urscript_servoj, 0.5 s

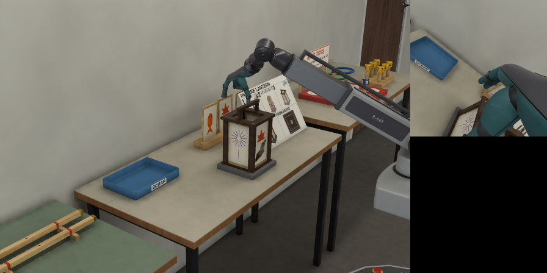R joints -35 120 207 -20 -88 30, 649 361 1154, 0 0 -100, 100 0 0, 93, tips 15 -10 122, 24 103 119, 6 105 123, -9 32 82, -19 34 75. Torso joints 516. Base. Camera -512 1974 1820, 58 -72 -38, -78 -63 0
servoj([-0.6141, 2.0864, 0.207, -0.3551, -1.5363, 0.5250])
rq_move(0)
set_thumb([0.015, -0.010, 0.122])
set_index([0.024, 0.103, 0.119])
set_middle([0.006, 0.105, 0.123])
set_ring([-0.009, 0.032, 0.082])
set_little([-0.019, 0.034, 0.075])
set_torso([0.516])
set_base([0.000, 0.000, 0.0000])

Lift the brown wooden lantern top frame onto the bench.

servoj([-0.5433, 2.0986, 0.198, -0.3156, -1.5261, 0.4597])
rq_move(43)
set_thumb([0.015, 0.003, 0.122])
set_index([0.024, 0.093, 0.122])
set_middle([0.006, 0.092, 0.123])
set_ring([-0.009, 0.032, 0.078])
set_little([-0.018, 0.032, 0.071])
